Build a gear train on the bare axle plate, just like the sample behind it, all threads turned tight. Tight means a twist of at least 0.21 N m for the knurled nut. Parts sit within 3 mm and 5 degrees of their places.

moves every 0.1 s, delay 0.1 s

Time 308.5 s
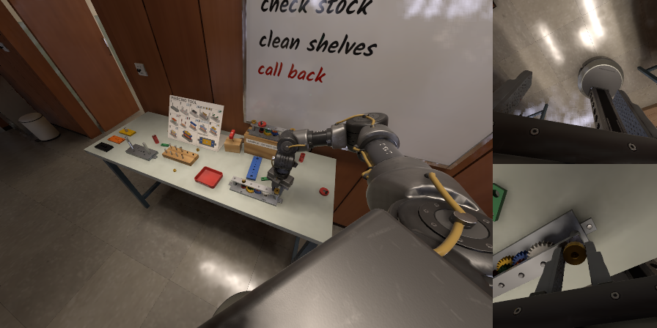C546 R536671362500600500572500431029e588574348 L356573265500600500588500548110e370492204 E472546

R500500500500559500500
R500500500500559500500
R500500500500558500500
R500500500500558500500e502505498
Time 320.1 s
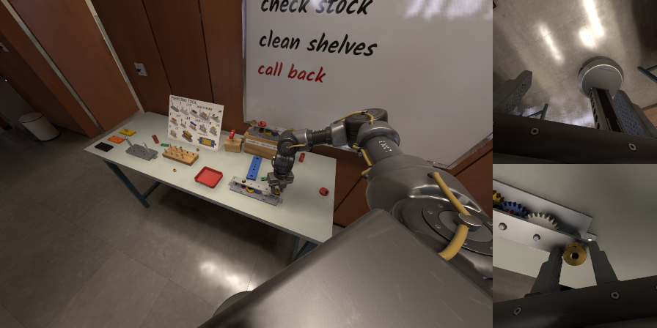C546 R536672362500600500595500530037e586570349 L356573265500600500588500548110e370492204 E472546

R500500500500442500500
R500500500500442500500
R500500500500442500500
R500500500500442500500
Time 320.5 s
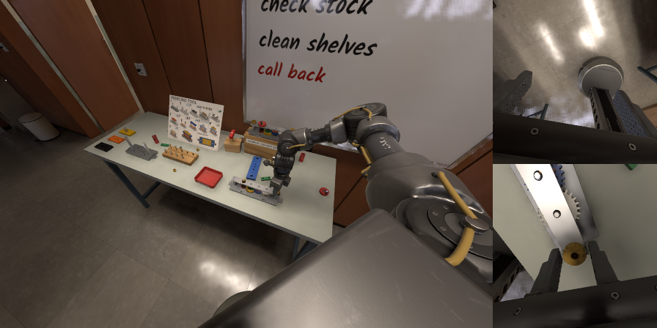C546 R536672362500600500535500594037e585567350 L356573265500600500588500548110e370492204 E472546

R500499500500442500500
R500499500500442500500e494491503
R500500499500442500500
R500500500500442500500
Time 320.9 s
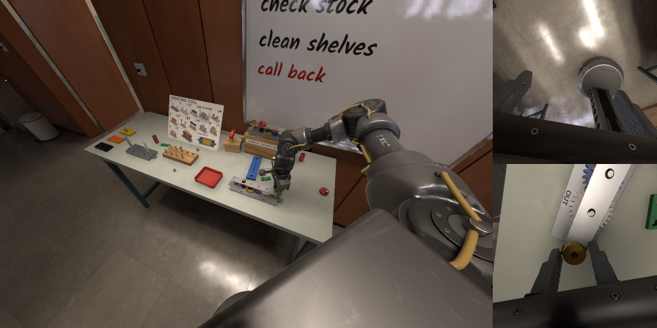C546 R536672362500600500458500591037e583564351 L356573265500600500588500548110e370492204 E472546

R500500500500454500500
R500499500500475500500
R500500500500492500500
hold
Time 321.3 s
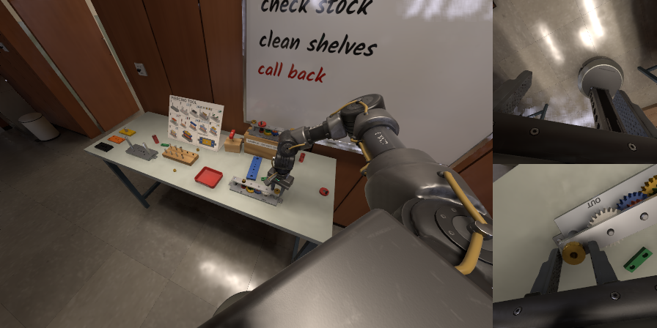C546 R536672362500600500418500557037e582562351 L356573265500600500588500548110e370492204 E472546

hold
R500500499500500500482
hold
hold
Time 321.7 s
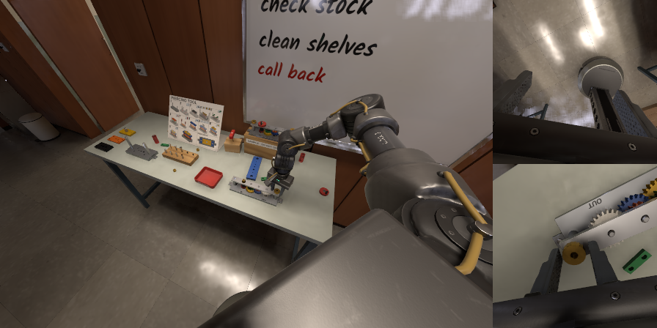C546 R536672362500600500418500557030e582563351 L356573265500600500588500548110e370492204 E472546

hold
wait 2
R500501500500504500500
R500501500500523500500
R500501500500543500500e502505499
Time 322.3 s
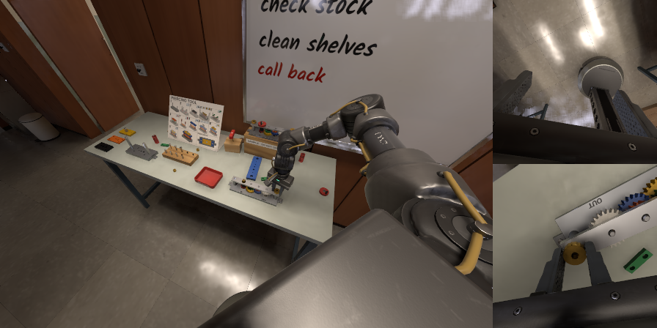C546 R536672362500600500420500561028e582563351 L356573265500600500588500548110e370492204 E472546

R500501500500555500500
R500501500500559500500
R500501500500559500500
R500501500500559500500
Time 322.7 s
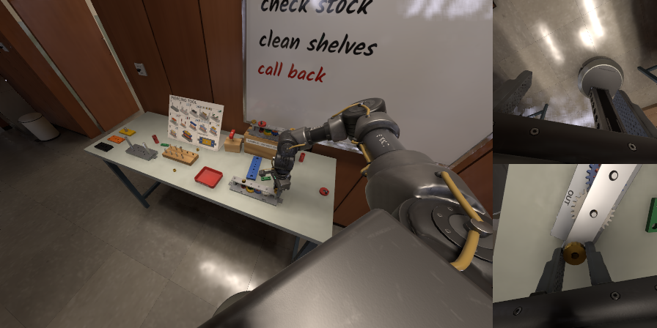C546 R536672362500600500483500598028e584565350 L356573265500600500588500548110e370492204 E472546

R500501500500558500500e503506498
R500501500500559500500
R500501500500558500500
R500500500500558501500
